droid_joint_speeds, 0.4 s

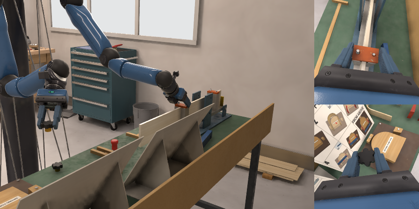R joints -1 8 108 -38 -83 -133, 573 -348 265, 46 -61 -65, -80 -60 0, 37. L joints 0 38 48 -50 -87 -87, 646 386 190, 0 77 -64, 100 0 0, 61. Torso joints 842. Base. Camera 1411 -989 634, -53 80 -28, 83 56 3

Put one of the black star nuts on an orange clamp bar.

[0.00, 0.00, 0.01, 0.00, 0.00, 0.00, 0.72, 0.00, -0.01, 0.02, 0.00, -0.01, -0.01, 0.15, 0.000, 0.000, 0.000, 0.000]
